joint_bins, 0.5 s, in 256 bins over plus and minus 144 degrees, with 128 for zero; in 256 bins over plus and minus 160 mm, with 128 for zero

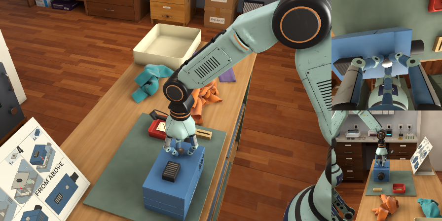R joints -1 17 114 0 41 122, 419 7 944, -1 0 -100, -51 -86 1, 18, tips 0 -16 146, 16 4 145, -14 12 146. Torso joints 265. Base. Camera 136 634 1679, 36 -68 -64, -89 -45 -2

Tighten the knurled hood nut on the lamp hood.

128 128 128 128 128 135 6 128 126 129 131 127 130 126 132 130 128 128 128 128
